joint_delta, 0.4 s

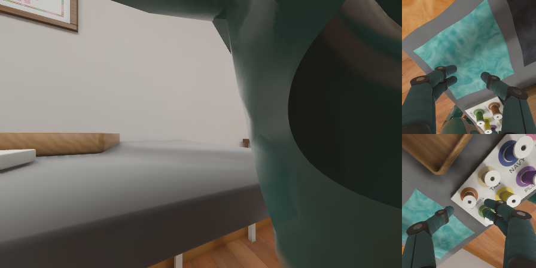R joints 156 -3 -80 28 -67 102 37, 469 236 103, 0 0 -100, -87 -49 0, 55, tips 0 -37 146, 12 35 146, -12 35 146. L joints 130 92 -68 74 -81 113 -36, 549 456 121, 1 -1 -100, 63 -78 1, 43, tips 0 31 145, 12 -30 146, -12 -30 147. Torso joints 240. Base. Head -43 0. Camera 150 -61 38, 74 -68 0, -68 -74 0

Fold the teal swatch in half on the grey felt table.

R504495500487500505494500t500500500i500500500m500500500 L500499500499500500500501t500500500i500500500m500500500
